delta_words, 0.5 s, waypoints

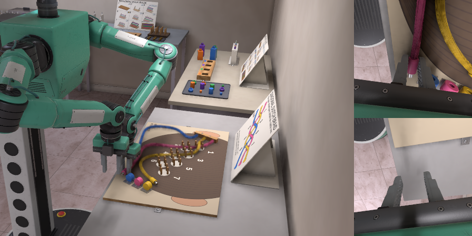R -187 731 1131, 0 100 0, 99 0 -15, 38. L -165 862 1334, 1 100 0, 93 0 -38, 17. Base. Camera 882, 2 42 91, 100 -5 0

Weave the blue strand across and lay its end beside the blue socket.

R right 3 down 5 away 22 L right 66 up 63 away 43 cw 2 close 17 B500500500
